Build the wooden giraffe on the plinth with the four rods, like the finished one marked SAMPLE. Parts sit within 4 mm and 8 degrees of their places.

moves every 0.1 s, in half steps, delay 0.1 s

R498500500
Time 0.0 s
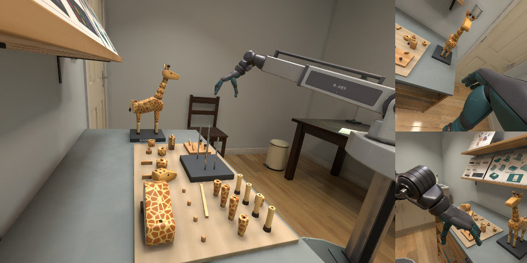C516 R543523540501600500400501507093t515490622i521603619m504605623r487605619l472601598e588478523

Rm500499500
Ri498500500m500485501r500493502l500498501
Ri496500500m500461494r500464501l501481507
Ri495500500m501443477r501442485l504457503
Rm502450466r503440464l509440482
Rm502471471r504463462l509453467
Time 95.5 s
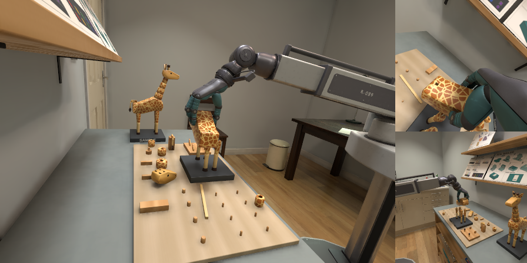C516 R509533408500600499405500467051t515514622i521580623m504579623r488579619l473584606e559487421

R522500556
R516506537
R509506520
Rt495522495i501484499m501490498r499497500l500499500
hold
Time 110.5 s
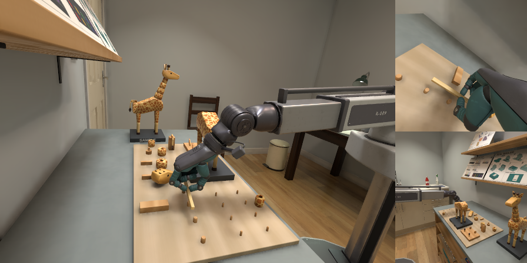C516 R501574369501600500401501489000t517538604i519557603m507532574r492529567l483531559e551521383

R408500463500484498500r500500497
R416510468500486498500
R432518474500490498500
R452520481
R475516490
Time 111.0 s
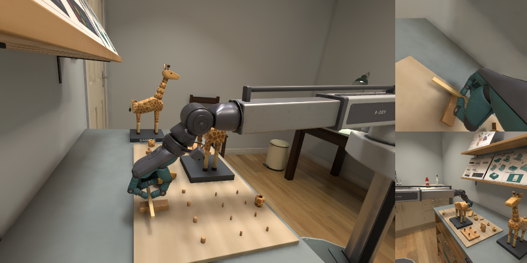C516 R477576359505600501403505476000t517538604i519557603m507533572r492529566l483531559e526521376

R491508496
hold
hold
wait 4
R502500501
hold
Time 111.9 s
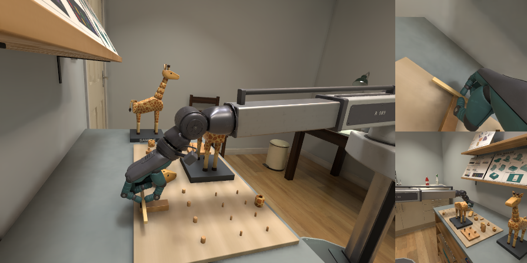C516 R475577358504600501403504476000t517538604i519557603m507533572r492529566l483531559e523523375

hold
hold
R498504500500502494500
R498508500503504487500
R498510500505504486500
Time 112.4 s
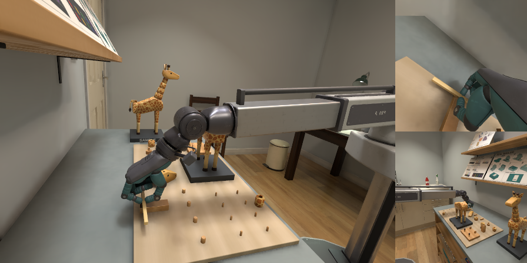C516 R475578358507600501403507477000t517538604i519557603m507533572r492529566l483531559e522523375

R498508500504504491500
R499504502
R500502502500500498500
R500500502
hold
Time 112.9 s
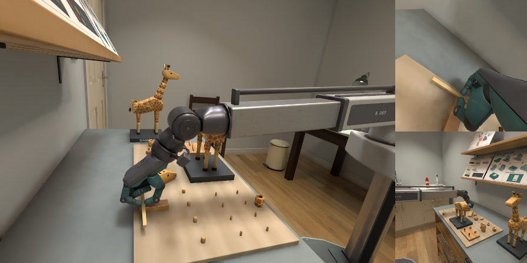C516 R475580358513599503403513479000t517538604i519557603m507533572r492529566l483531559e519523373

Rl501500500
Rt500501500i500499500r500500499l501500500
Rt500499500i500501500r500500501l500500501
Rr500500501l500500501
Rt500499499i500501500r500500499
Rt500499500i500501501r500500499
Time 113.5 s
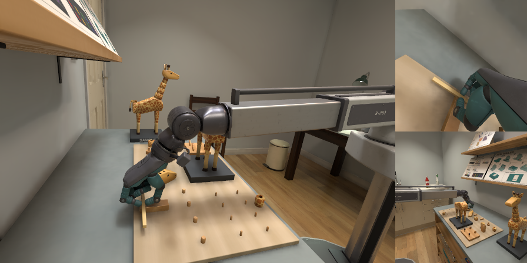C516 R475580358513599503403513479000t517537604i519557603m507533573r492529567l483531559e519523373

Rt500496500i499504501
Rt500493501i499508502m500501503r500500503l500500502
Rt500495500i498509502m500502505r499500505l500501506
Rt500499500i499504501m500502509r499500505l500500505
Ri499500500m500501506r499500505l500500506
